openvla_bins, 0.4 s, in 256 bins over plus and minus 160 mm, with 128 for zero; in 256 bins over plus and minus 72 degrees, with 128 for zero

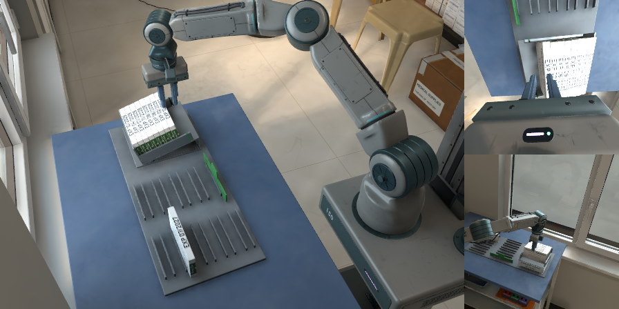R -174 -147 1298, 1 71 70, -93 27 -27, 22. Base. Camera 976, 0 -70 -71

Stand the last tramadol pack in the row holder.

138 172 81 129 128 128 50 128 128 128
